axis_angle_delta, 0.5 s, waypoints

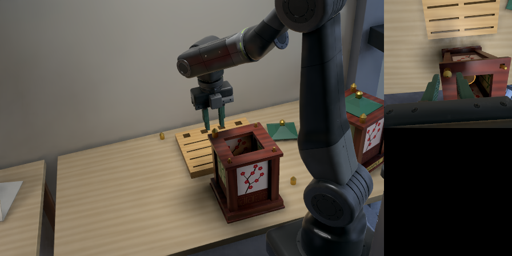R 436 156 254, 0 0 -100, -6 -100 0, 33. Camera -479 452 899, 80 -20 -56, -31 -95 -10

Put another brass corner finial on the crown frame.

position: -3.5 -9.8 3.4; rotation: 0.03 -0.15 0.99 15.3; gripper: 4.1
